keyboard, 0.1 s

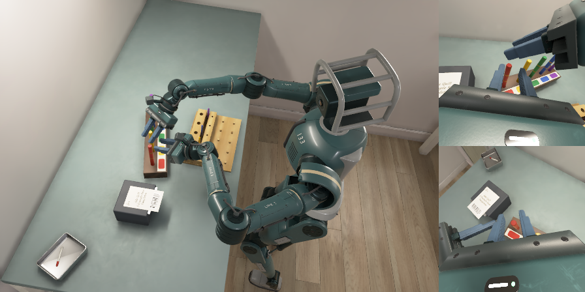R -190 1002 789, -51 71 -50, -70 0 71, 30. L -146 1023 769, -84 37 40, 43 0 90, 30. Base. Camera 1219, 6 80 60, 100 -7 0

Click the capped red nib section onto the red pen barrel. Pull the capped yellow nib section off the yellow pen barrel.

B 3 -12 1.0
